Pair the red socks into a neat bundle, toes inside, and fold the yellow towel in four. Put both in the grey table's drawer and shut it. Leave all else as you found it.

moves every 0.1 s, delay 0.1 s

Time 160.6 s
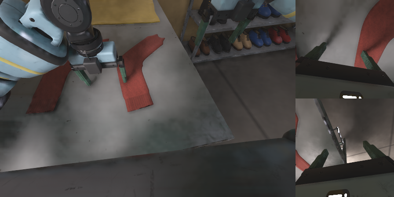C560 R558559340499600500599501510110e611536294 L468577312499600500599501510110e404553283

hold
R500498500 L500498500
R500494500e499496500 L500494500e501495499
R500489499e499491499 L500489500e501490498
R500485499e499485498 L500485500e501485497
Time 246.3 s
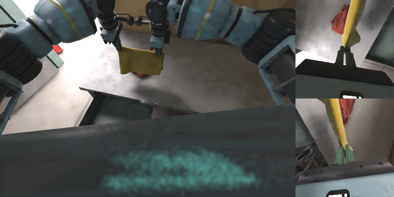C560 R515592365505598520523479595008e580541317 L467593377505598519477520405008e423543303

B498536500
B499536500
B499534500
B499532500
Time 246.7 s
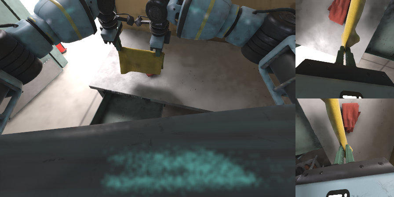C560 R515592365506598521524479595008e581541317 L467593377505598519477520405008e424543303

B498529500
B499525499
B499520499
B499515500
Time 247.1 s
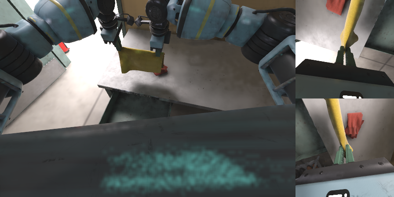C560 R515592365506598521523479595008e580541317 L468593377505598519477520405008e423544303

B499510501
hold
hold
hold
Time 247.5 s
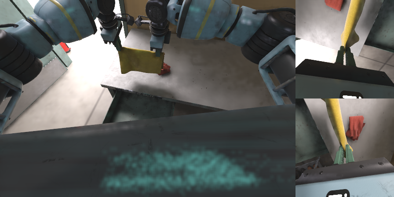C560 R515592365506598521524479595008e579541317 L468593377505598519477520405008e422543303

hold
hold
hold
hold
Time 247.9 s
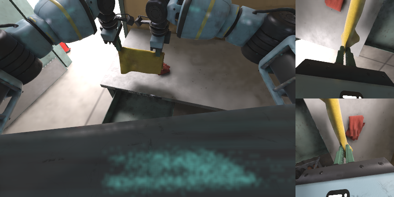C560 R515592365506598520524479595008e579541317 L467593377505598519477520405008e422543303

hold
hold
hold
hold
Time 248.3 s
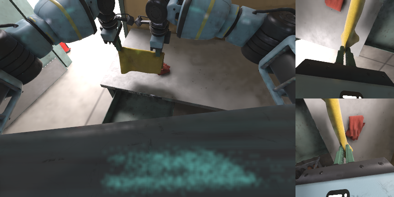C560 R515592365506598520524479595008e579541317 L467593377505598519477520405008e422543303

hold
R499507500 L499507500
R498516500501500500500 L498516500501500500500
R497527501 L497526500502500500500
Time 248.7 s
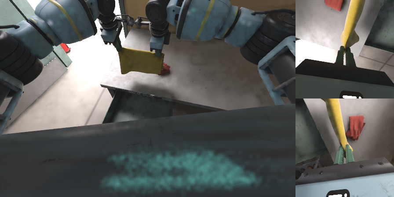C560 R514594365506598521524479595008e579542317 L467595377505598520476520405008e422544303

R496532501502500500500 L496531500502500499500
R495534500 L496533499502500499500
R495532496502499499500 L496530497503500499500
R494522485504499499500 L494521487504499499500
